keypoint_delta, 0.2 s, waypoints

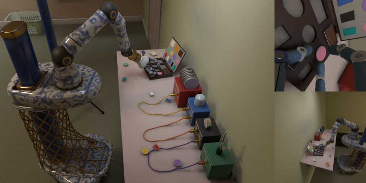R 124 959 1370, 78 63 8, 51 -55 -66, 34, tips 0 -25 147, 22 12 147, -22 13 147. Base. Camera 1002, 0 65 76, 100 0 0

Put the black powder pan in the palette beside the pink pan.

R498500499498503503503498497t500499500i500500500m500500500 B500500500
